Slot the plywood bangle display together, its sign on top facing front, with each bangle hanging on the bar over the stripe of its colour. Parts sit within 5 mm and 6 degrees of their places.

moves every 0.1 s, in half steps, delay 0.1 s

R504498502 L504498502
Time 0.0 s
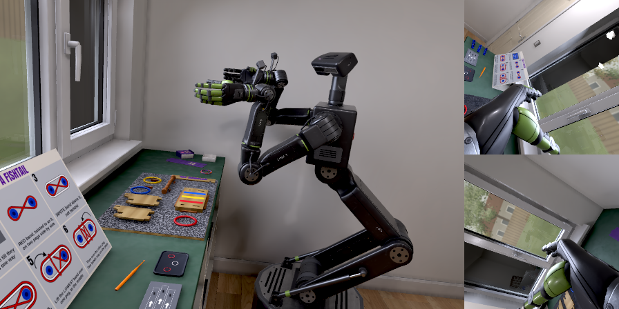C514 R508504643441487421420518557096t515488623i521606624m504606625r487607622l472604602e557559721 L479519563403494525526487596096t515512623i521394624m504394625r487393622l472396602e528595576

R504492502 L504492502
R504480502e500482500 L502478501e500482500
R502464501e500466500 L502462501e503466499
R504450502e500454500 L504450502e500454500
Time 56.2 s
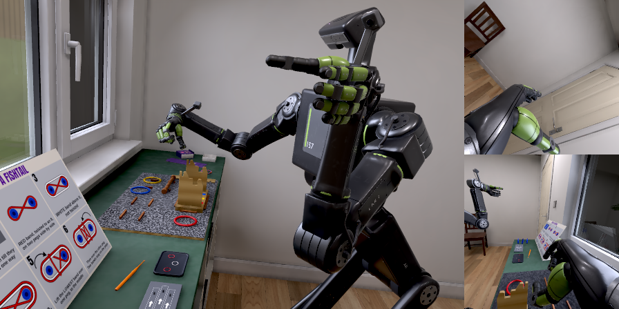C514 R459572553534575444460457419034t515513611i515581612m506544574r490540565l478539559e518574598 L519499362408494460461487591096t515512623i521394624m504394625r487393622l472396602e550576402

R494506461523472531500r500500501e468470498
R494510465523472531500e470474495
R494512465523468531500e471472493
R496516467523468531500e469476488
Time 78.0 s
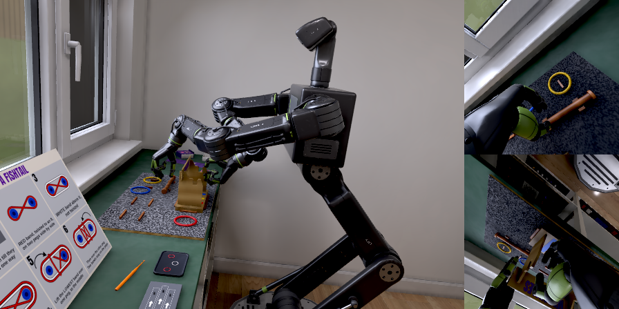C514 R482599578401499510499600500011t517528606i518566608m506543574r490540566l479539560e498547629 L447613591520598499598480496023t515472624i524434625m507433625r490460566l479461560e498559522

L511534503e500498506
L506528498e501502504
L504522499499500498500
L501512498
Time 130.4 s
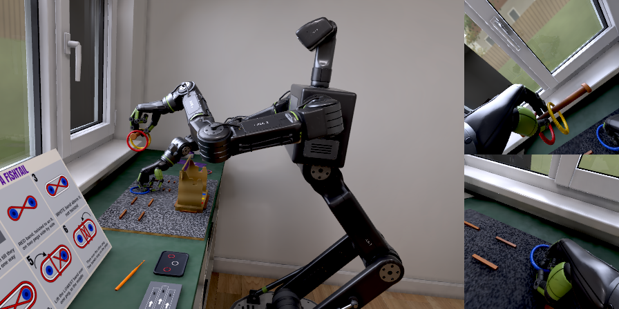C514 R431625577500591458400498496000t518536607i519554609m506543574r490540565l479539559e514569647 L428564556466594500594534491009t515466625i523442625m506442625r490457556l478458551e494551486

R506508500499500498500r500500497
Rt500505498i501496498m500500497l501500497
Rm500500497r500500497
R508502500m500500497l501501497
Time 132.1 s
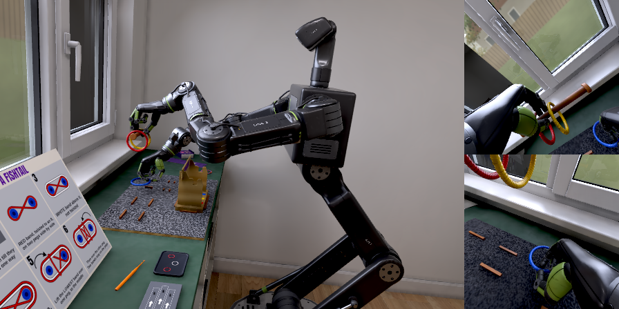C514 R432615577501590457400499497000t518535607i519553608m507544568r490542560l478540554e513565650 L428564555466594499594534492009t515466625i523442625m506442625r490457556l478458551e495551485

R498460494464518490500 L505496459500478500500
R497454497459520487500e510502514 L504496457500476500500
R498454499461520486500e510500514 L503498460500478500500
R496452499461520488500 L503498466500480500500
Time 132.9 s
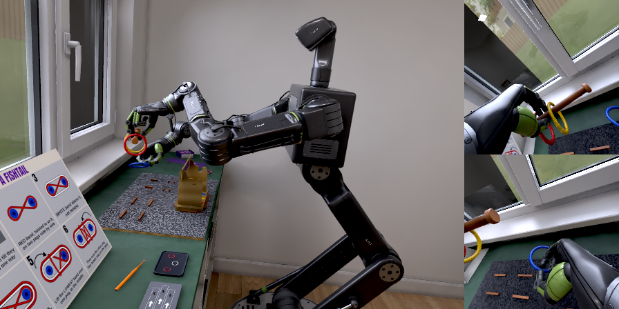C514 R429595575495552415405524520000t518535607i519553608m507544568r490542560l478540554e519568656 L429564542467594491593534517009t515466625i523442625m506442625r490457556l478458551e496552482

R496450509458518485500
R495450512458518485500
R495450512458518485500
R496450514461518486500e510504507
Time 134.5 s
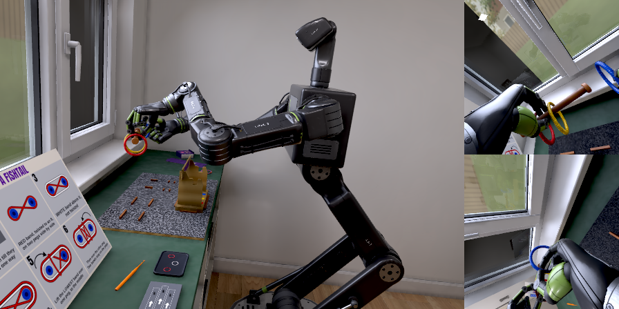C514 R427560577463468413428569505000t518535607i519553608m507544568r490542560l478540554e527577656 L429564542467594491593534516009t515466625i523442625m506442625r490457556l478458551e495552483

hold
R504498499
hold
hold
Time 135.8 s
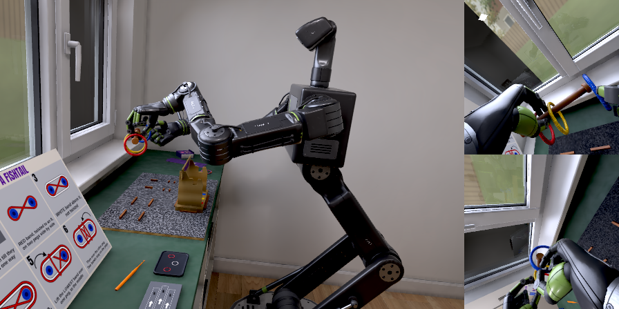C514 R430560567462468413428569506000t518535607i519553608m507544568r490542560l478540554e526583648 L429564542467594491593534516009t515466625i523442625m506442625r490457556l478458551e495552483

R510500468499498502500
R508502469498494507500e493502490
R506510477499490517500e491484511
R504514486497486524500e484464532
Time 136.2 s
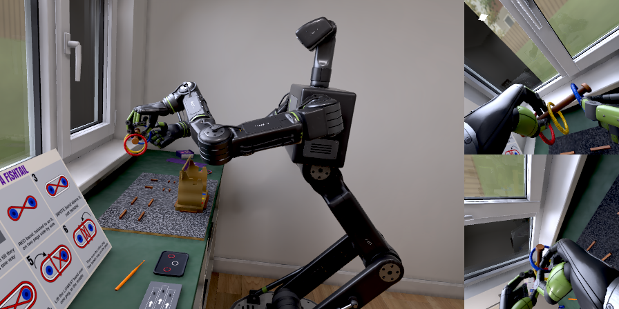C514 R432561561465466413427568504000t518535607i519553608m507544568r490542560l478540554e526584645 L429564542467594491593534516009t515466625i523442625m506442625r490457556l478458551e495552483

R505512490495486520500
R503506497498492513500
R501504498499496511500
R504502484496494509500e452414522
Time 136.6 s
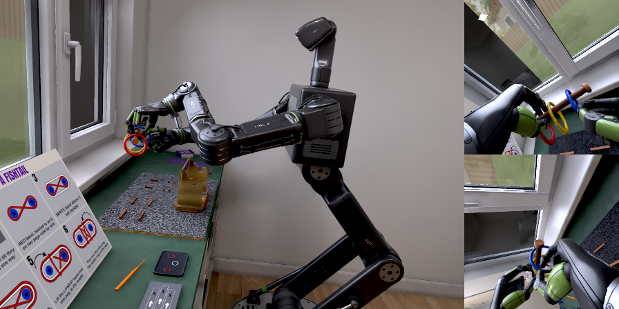C514 R432563559478460411417556495000t518535607i519553608m507544568r490542560l478540554e521573652 L428564542467594491593534516009t515466625i523442625m506442625r490457556l478458551e495552483

R501504489498494509500e441384519
R493508512499496513500e451392510
R493510512497492518500e463436488
R494510502496486522500 L502498499
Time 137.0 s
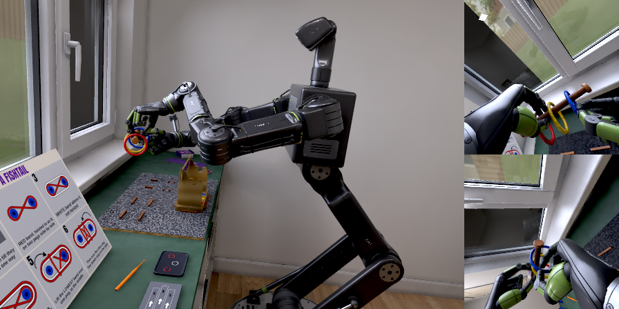C514 R431565559485456411412548491000t518535607i519553608m507544568r490542560l478540554e510553654 L428564542467594491593534517009t515466625i523442625m506442625r490457556l478458551e495552483

R498508492497486520500
R500504492498490513500
hold
hold
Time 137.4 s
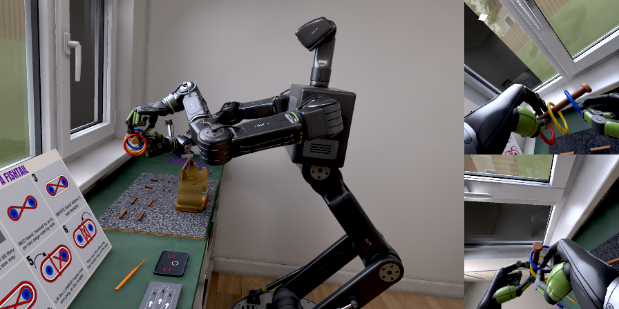C514 R431566559498453412408536482000t518535607i519553608m507544568r490542560l478540554e507552649 L428564542467594491593534516009t515466625i523442625m506442625r490457556l478458551e495552483

hold
R502502499501500502500
R503504497501500504500r500500501
R503502495t500501500i500499500r500500501
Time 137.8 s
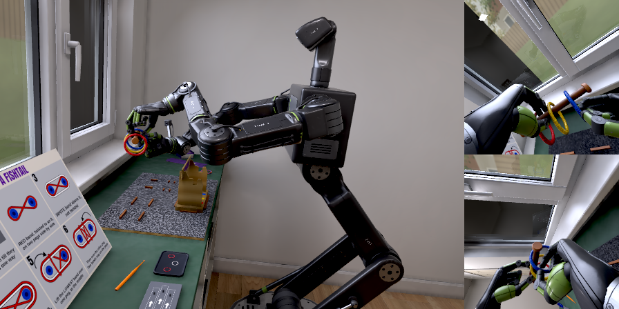C514 R431567558499453411408535482000t518535607i519553608m507544568r490542560l478540554e507553649 L428564542467594491593534516009t515466625i523442625m506442625r490457556l478458551e495552483

Rt500499500i500501500r500500499
Rt500496500i500503500r500500499
Rt500494500i499506500
Rt500493501i499511500m500500502r500500502l500500502
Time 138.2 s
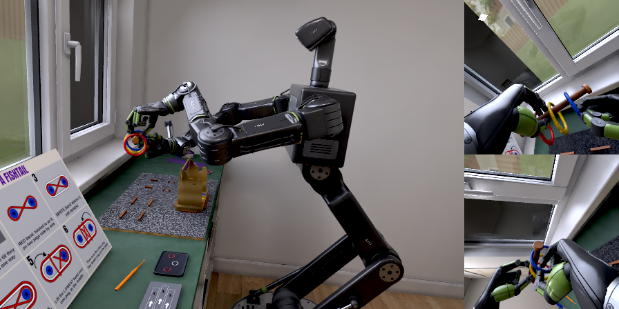C514 R431567558499453411408535483002t518533607i519555608m507544568r490541560l479540554e507553649 L428564542467594491593534516009t515466625i523442625m506442625r490457556l478458551e495552483

Rt500496500m500499504r500500503
Rm500499505r500500503
Rt499500499r500500502l500500502
Rm500500502r500500502
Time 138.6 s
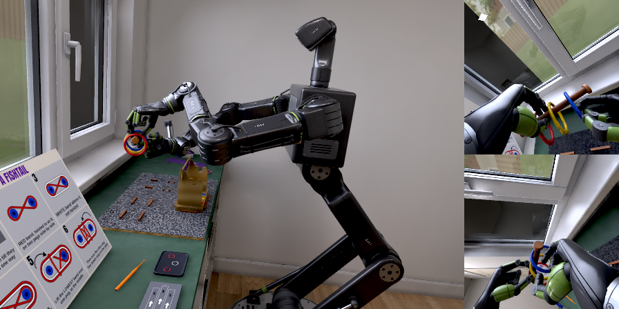C514 R431567558499454411408535483011t518528607i518565608m507543572r490541563l478540556e507553649 L428564542467594491593534516009t515466625i523442625m506442625r490457556l478458551e495552483

R502498501m500500501r500500502l500500502
R503504512
R503510524r500499501
R502518537r500499501l501499501
R502520543
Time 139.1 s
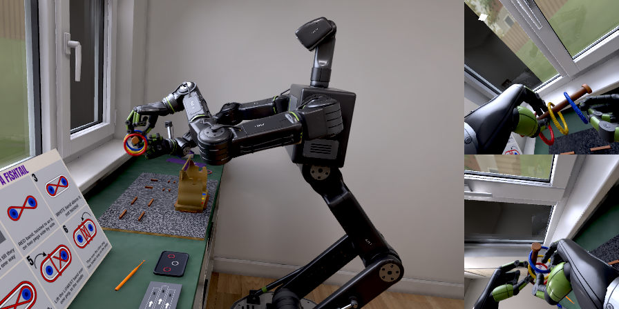C514 R431569562499453411408535483011t517528606i518565608m507543574r490541565l478540559e508553651 L428564542467594491593534516009t515466625i523442625m506442625r490457556l478458551e495552483

R500522544r500500501
R498522538m500500501
R498512521
hold
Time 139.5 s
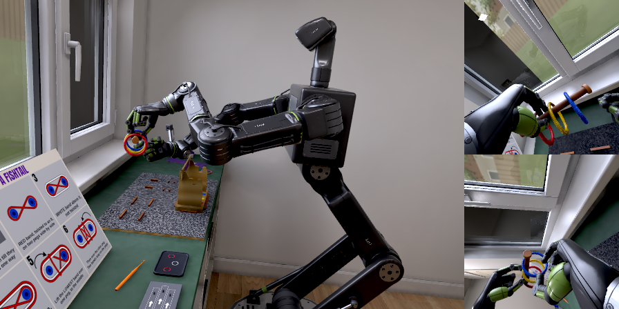C514 R430574571499454411408535483011t517528606i518565608m507543574r490540566l479539559e509554652 L428564542467594491593534516009t515466625i523442625m506442625r490457556l478458551e495552483

Lt502488496i500504498m499507496
hold
hold
R502498499 Lt501489497m500506497
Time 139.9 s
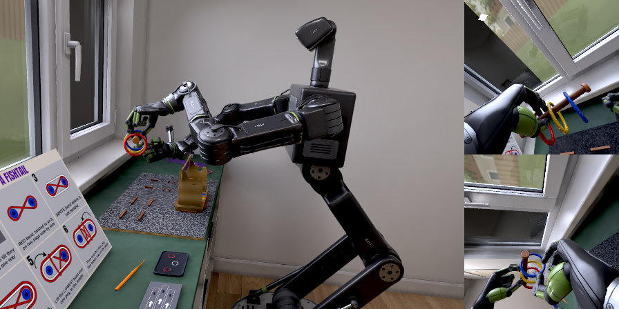C514 R430574571499454411408535483011t517528606i518565608m507543574r490540566l479539559e509554652 L428564542467594491593534516009t516466624i524441625m505443624r490457556l478458551e495552483

hold
hold
hold
hold
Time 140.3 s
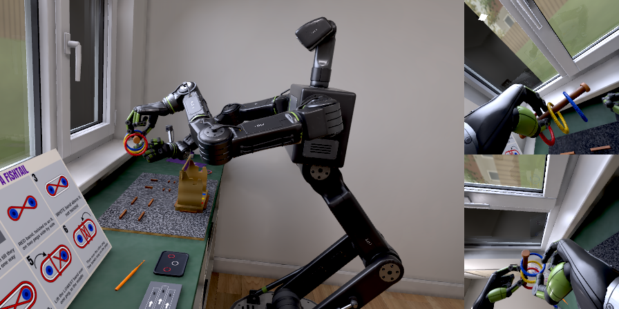C514 R430574571499453411408535483011t517528606i518565608m507543574r490540566l479539559e509554652 L428564542467594491593534516009t516466625i524442624m506443624r490457556l478458551e495552483

hold
hold
Lt500488497i499504499m500506498
L513498501499500498500
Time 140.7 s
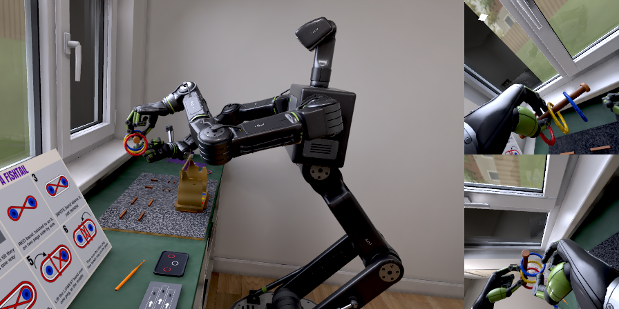C514 R430574571499453411408535483011t517528606i518565608m507543574r490540566l479539559e509554652 L428564542467594491593534516009t516466625i524442624m506443624r490457556l478458551e495552483

L537498506502504493500
L560496512504508486500
L571496515504510484500e502502493
L576498518504512484500e501502498
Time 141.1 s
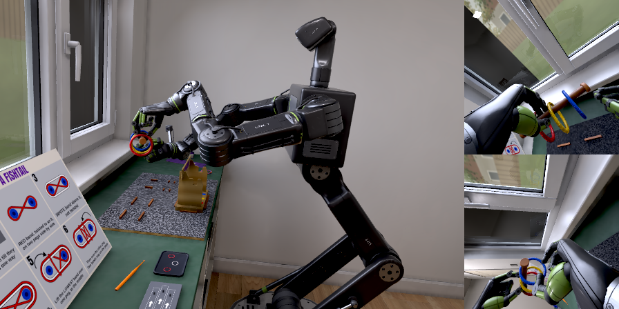C514 R430574571499453411408535483011t517528606i518565608m507543574r490540566l479539559e509554652 L435564543472596493595529514009t515466625i524441625m506443625r490457556l478458551e496553482

L578500517505512482500e502506499
L575500516505510482500e501508504
L574498518505510482500e498496501
L576498520505512482500e496478493
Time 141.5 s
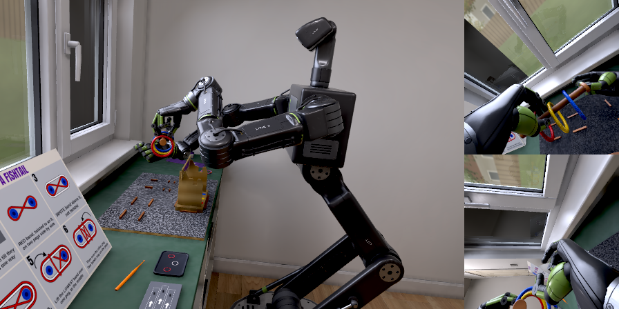C514 R430574571499453411408535483011t517528606i518565608m507543574r490540566l479539559e509554652 L454564548485599499599515506009t515466625i524441625m506443625r490457556l478458551e496553481

L578498517505512482500e495468489
L578504517506510484500e495468489
L576510518504510486500e495470491
L570518519504512491500e497472490
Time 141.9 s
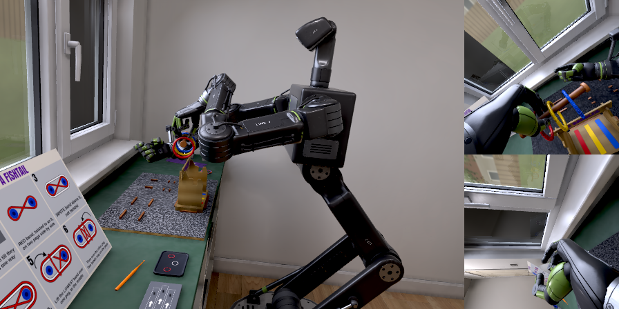C514 R430574571499453411408535483011t517528606i518565608m507543574r490540566l479539559e509554652 L471565552497600503600503498009t516466625i524441625m506443625r490457556l478458551e495547479

L559530518504510499500e499476490
L546546516504508507500e501480489
L529556513502506514500e502500493
L515560508502504520500t499488496e506524498
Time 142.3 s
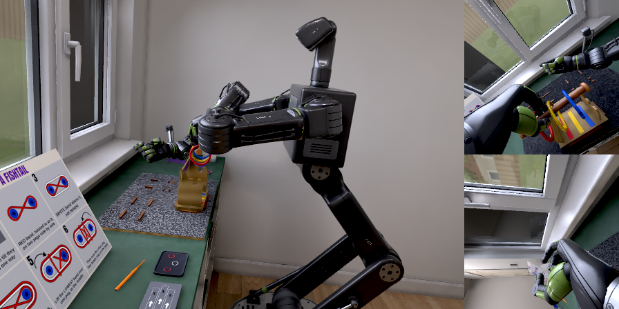C514 R430574571499453411408535483011t517528606i518565608m507543574r490540566l479539559e509554652 L482572555497600505600504492009t516466625i524441625m506443625r490457556l478458551e495543477

L507564508500504523500e507536502
L504562507500502523500
L504552505502502520500
L503534503500502515500
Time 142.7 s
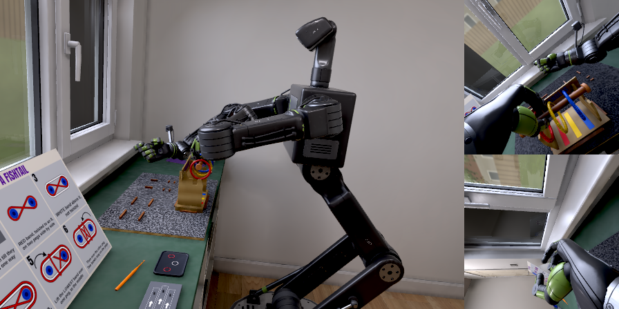C514 R430574571499454411408535483011t517528606i518565608m507543574r490540566l479539559e509554652 L483587557479598506597521489009t515466625i524441625m506442625r490457556l478458551e497551478

L502514499
L502502499501500502500
hold
hold
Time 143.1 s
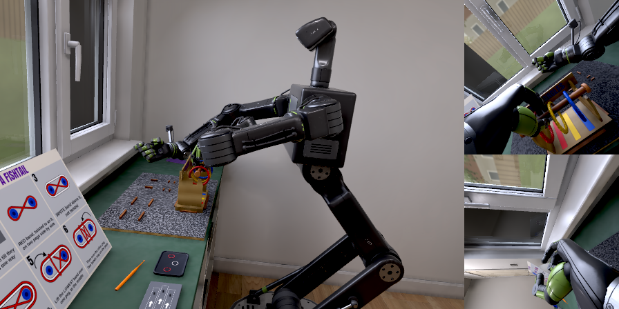C514 R430574571499453411408535483011t517528606i518565608m507543574r490540566l479539559e509554652 L483591558475597506596526489009t515466625i524441625m506442625r490457556l478458551e497553478

hold
L493506498500496500500
L486514496500494500500
L491520496500496500500
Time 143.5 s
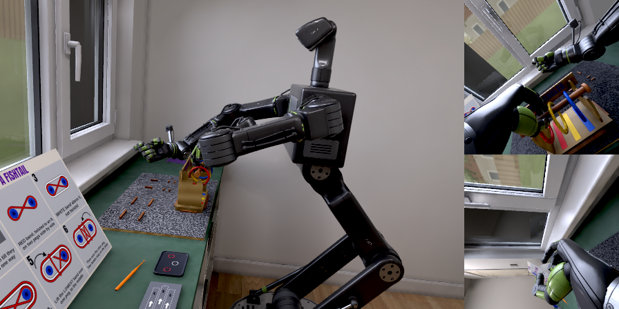C514 R430574571499453411408535483011t517528606i518565608m507543574r490540566l479539559e509554652 L481592558474597506596526490009t515466625i524441625m506442625r490457556l478458551e497554478

L495520497500498500500
L499520498
L502520499e502504499
L502518499
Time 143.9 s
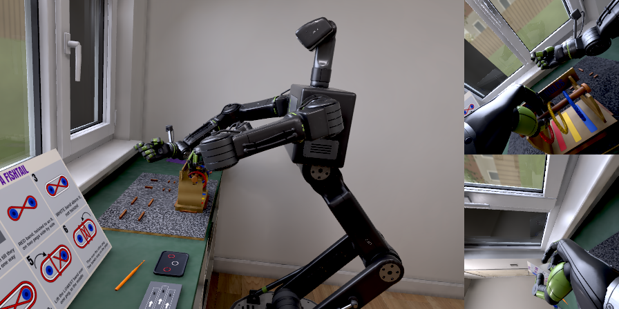C514 R430574571499454411408535483011t517528606i518565608m507543574r490540566l479539559e509554652 L480597557475597505596526492009t515466625i524441625m506442625r490457556l478458551e498556478

L502514499
L502508499
hold
hold
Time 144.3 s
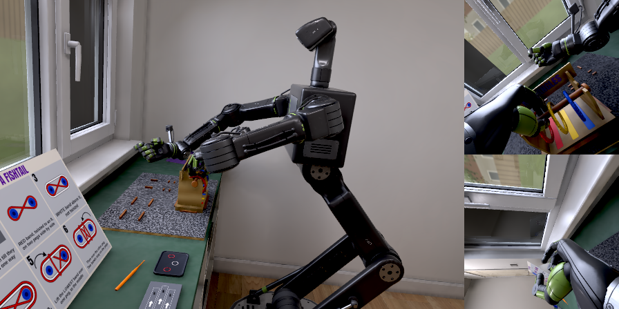C514 R430574571499453411408535483011t517528606i518565608m507543574r490540566l479539559e509554652 L480600557475597506596526492009t515466625i524441625m506442625r490457556l478458551e499557478

hold
hold
hold
L501498498t500491497i500503499m500505497
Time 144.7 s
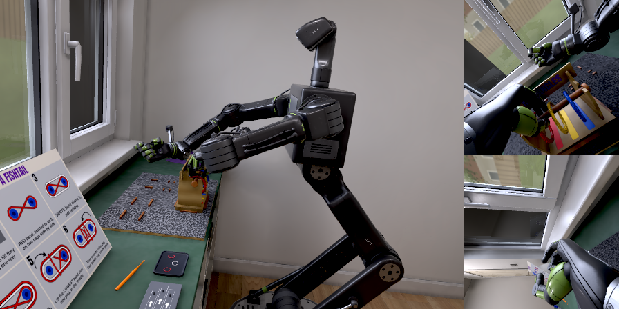C514 R430574571499453411408535483011t517528606i518565608m507543574r490540566l479539559e509554652 L480600557475597506596526492009t515466625i524441625m506442625r490457556l478458551e499557478

Lt500497499i500501500m500502499
Lt500501500i500499500m500499500
Lt500503500i500497500m500497500
Lt500505500i500495500m500495500
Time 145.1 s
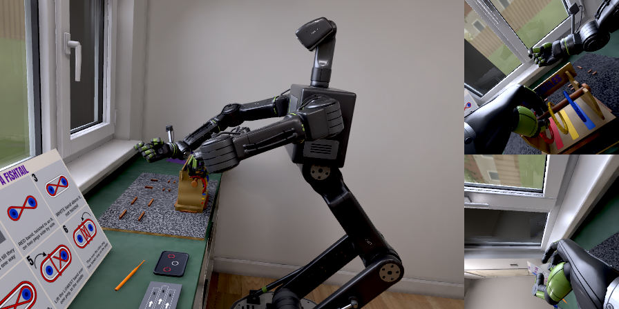C514 R430574571499453411408535483011t517528606i518565608m507543574r490540566l479539559e509554652 L480600557475597506596526492012t515467625i524440625m506441625r490457556l478458551e499557478

Lt500507499i500492500m500492500r500502504l501502502
Lt500504499i500496500m500494500l500501503
Lt500502500m500497500r500502507l501502505
L502496499r500500504l500501503
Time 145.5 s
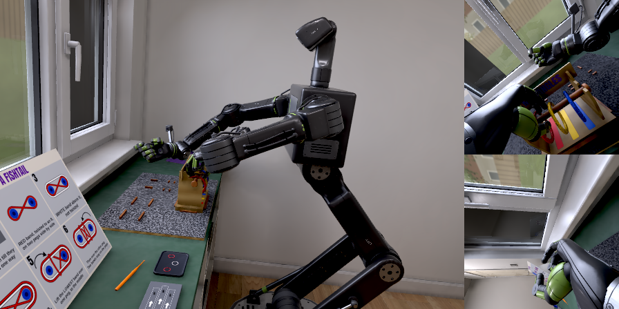C514 R430574571499453411408535483011t517528606i518565608m507543574r490540566l479539559e509554652 L480600557475597506596526492024t515473624i524434625m506434625r490459559l478459553e499557478

L506484498t500499500r500500502l501502503
L510470499t500499500r500500502l501501503
L512460499
L512454497r500500502l500500502
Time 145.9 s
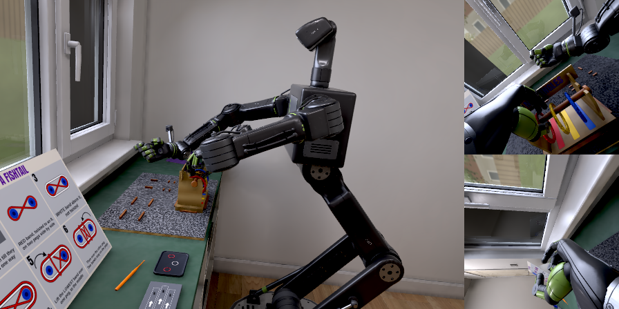C514 R430574571499453411408535483011t517528606i518565608m507543574r490540566l479539559e509554652 L481596557475597506596526492024t515473624i524434625m506434625r490459563l479461558e498555478

L508446493r500500502e492474500
L504440486e491462492
L491440467r500501501
L476444447
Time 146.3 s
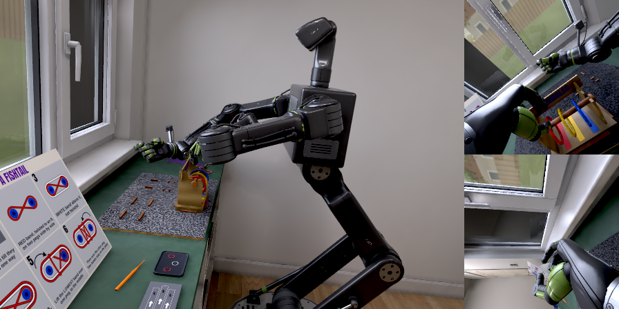C514 R430574571499453412408535483011t517528606i518565608m507543574r490540566l479539559e509554652 L482584555474597506596526492024t515473624i524434625m506434625r490459566l479461559e497548475

L466446433
L460448426
L458450427
L459452431e547464424
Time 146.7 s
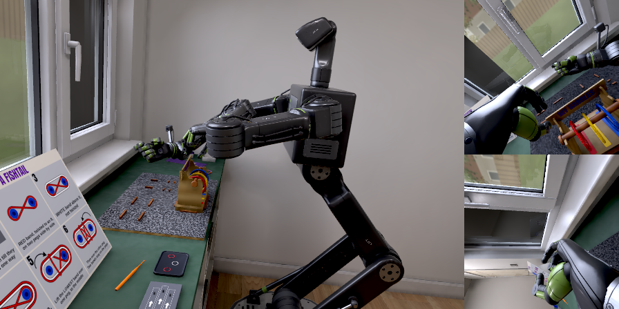C514 R430574571499454411408535483011t517528606i518565608m507543574r490540566l479539559e509554652 L475574543475597506596525492024t515473624i524434625m506434625r490460566l479461559e502542462

L469462442e540470445
L478472461e529482463
L490484480
hold
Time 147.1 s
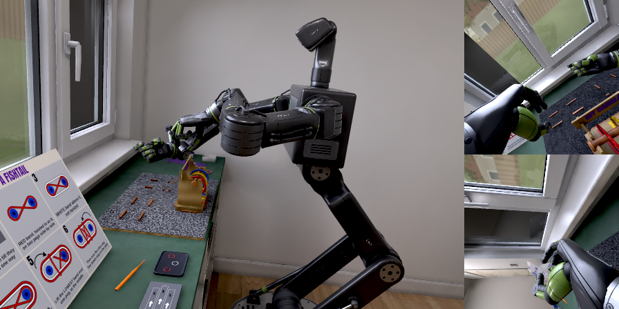C514 R430574570499454411408535483011t517528606i518565608m507543574r490540566l479539559e509554652 L468566530475597506596525492024t515473624i524434625m506434625r490460566l479461559e511536449

hold
hold
hold
hold
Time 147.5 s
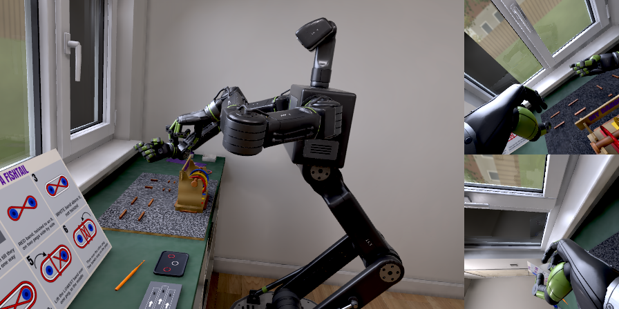C514 R430574571499454411408535483011t517528606i518565608m507543574r490540566l479539559e509554652 L468566529475597506596525492024t515473624i524434625m506434625r490460566l479461559e511536449

L501500502
hold
hold
hold
hold
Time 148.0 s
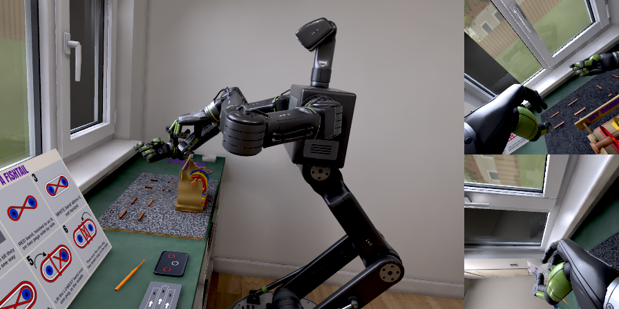C514 R430574571499454411408535483011t517528606i518565608m507543574r490540566l479539559e509554652 L467566530475597506596525492024t515473624i524434625m506434625r490460566l479461559e511536449

hold
hold
hold
hold
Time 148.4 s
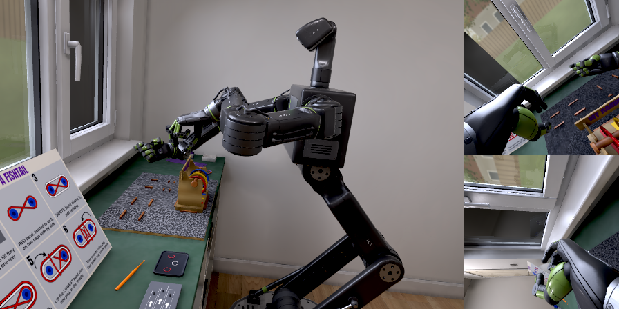C514 R430574571499454411408535483011t517528606i518565608m507543574r490540566l479539559e509554652 L467566530475597506596525492024t515473624i524434625m506434625r490460566l479461559e511536449

hold
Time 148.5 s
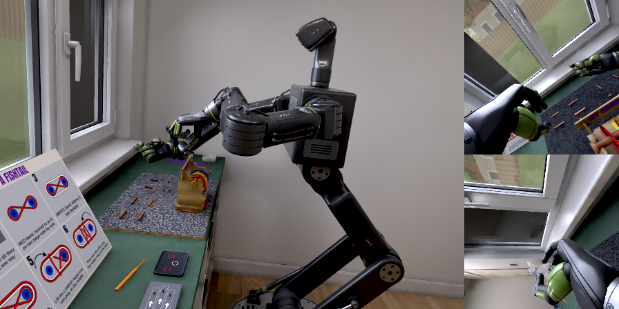C514 R430574571499454411408535483011t517528606i518565608m507543574r490540566l479539559e509554652 L467566530475597506596525492024t515473624i524434625m506434625r490460566l479461559e511536449

hold
hold
hold
hold
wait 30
done
